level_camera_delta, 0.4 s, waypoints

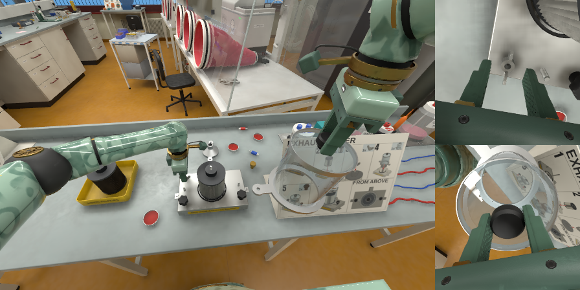R 217 226 229, 0 100 0, 33 0 94, 37. L -131 540 363, 0 100 -1, 10 -1 -99, 40. Base. Camera 618, 0 72 69, 100 0 0

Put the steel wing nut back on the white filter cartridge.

R500498500500500500483 L499523499501500500500 B500500500
